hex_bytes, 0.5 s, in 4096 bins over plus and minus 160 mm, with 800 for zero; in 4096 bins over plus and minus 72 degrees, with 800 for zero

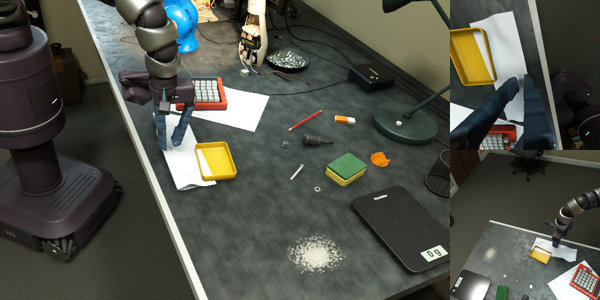R -102 679 810, 1 100 0, -95 1 -30, 16. Camera 713, 5 65 76, 100 -8 0

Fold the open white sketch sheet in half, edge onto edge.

7F18528F9800800800DCA
